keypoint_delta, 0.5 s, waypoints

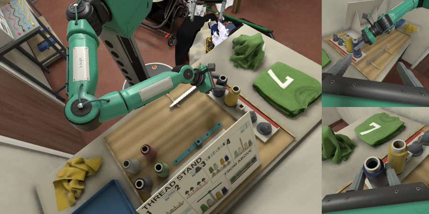R 158 661 416, 80 59 11, 11 3 -99, 46. L 109 516 660, -25 41 -88, -95 7 30, 110. Camera 769, -15 89 43, 99 17 0

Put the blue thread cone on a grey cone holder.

R499507500501500490499499510 L500500500
